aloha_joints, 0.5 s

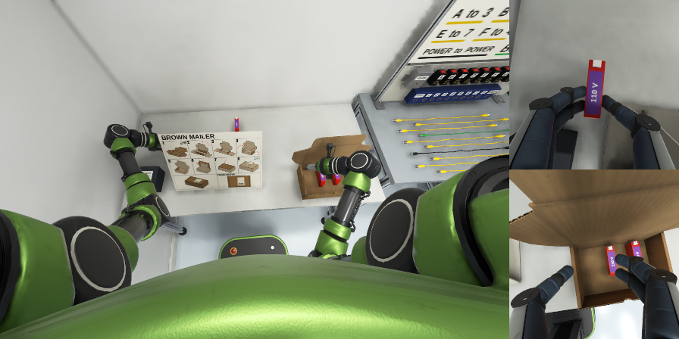R joints 30 -14 125 45 -104 68, 424 -308 947, 42 -7 -90, -7 -100 5, 60, tips 0 -39 146, 12 38 147, -12 38 147. L joints 28 22 72 46 -95 59, 628 393 883, 38 -1 -93, 2 -100 2, 17, tips 0 16 144, 12 -17 146, -12 -17 146. Torso joints 695. Base. Camera 95 -5 1678, 42 -4 -91, -8 -100 0
[0.490, 0.387, 1.251, 0.802, -1.655, 1.025, 0.13, 0.000, 0.016, 0.144, 0.012, -0.017, 0.146, -0.012, -0.017, 0.146, 0.529, -0.239, 2.182, 0.792, -1.813, 1.195, 0.47, 0.000, -0.039, 0.146, 0.012, 0.038, 0.147, -0.012, 0.038, 0.147, 0.695, 0.000, 0.000, 0.000]

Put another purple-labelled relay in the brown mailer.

[0.680, 0.086, 1.829, 0.807, -1.737, 1.325, 0.01, 0.000, 0.002, 0.139, 0.012, -0.006, 0.142, -0.012, -0.006, 0.142, 0.151, -0.069, 2.305, 0.796, -1.821, 1.700, 0.49, 0.000, -0.040, 0.146, 0.012, 0.039, 0.147, -0.012, 0.039, 0.147, 0.695, 0.000, 0.000, 0.000]
